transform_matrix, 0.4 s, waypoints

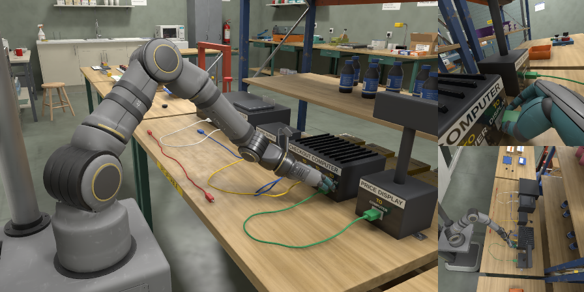R 623 -5 43, 82 7 -57, 7 -100 -3, 6, tips 6 28 102, 13 55 105, 6 38 52. Base. Camera 27 -592 444, 41 84 -35, 90 -44 0
matrix: 0.576 0.065 0.815 0.623 0.010 -0.997 0.073 -0.005 0.818 -0.033 -0.575 0.043; gripper: 0.006; thumb: 0.006 0.028 0.102; index: 0.013 0.055 0.105; middle: 0.006 0.038 0.052
base: 0.000 0.000 0.000

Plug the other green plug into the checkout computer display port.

matrix: 0.574 0.147 0.806 0.631 0.058 -0.989 0.139 -0.003 0.817 -0.033 -0.576 0.041; gripper: 0.000; thumb: 0.017 0.063 0.083; index: 0.021 0.016 0.082; middle: 0.006 0.038 0.053
base: 0.000 0.001 0.000
